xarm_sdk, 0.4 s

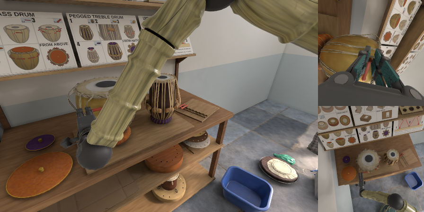R 945 -73 275, 81 -59 -1, 0 -1 100, 14. Base. Camera 471 278 581, 38 -80 -46, -90 -43 1
arm.set_servo_cartesian([945.5, -72.7, 274.9, 90.4, -0.7, 54.2])
arm.set_gripper_position(105)
base.move(0.0, 0.0, 0.0)

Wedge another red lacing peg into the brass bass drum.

arm.set_servo_cartesian([919.7, -109.5, 272.2, 90.4, -0.7, 54.2])
arm.set_gripper_position(0)
